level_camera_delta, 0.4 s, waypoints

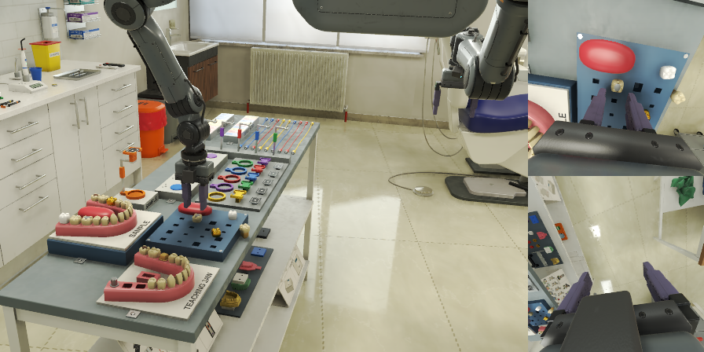R 577 385 1543, 0 100 0, 97 0 -24, 94. L -173 610 1329, 0 100 1, 96 0 -27, 37. Base. Camera 690, 1 37 93, 100 -3 0

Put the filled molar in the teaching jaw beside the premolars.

R500500500500500500500 L504500508500498500500
